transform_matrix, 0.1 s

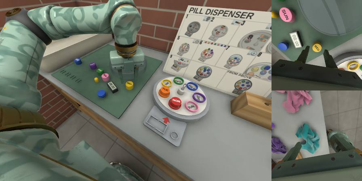R 360 -523 218, 0 0 -100, -100 -1 0, 110. L 467 219 61, 0 0 -100, 69 -72 0, 49. Base. Head 32 50. Camera 238 41 330, 54 34 -77, 53 -85 0
right matrix: 0.005 -1.000 0.001 0.360 -1.000 -0.005 0.004 -0.523 -0.004 -0.001 -1.000 0.218; gripper: 0.110
left matrix: 0.724 0.690 -0.001 0.467 0.690 -0.724 0.001 0.219 0.000 -0.001 -1.000 0.061; gripper: 0.049
base: 0.000 0.000 0.000
head: 0.557 0.874

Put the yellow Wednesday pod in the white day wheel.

left matrix: 0.723 0.691 -0.001 0.468 0.691 -0.723 0.001 0.219 0.000 -0.002 -1.000 0.047
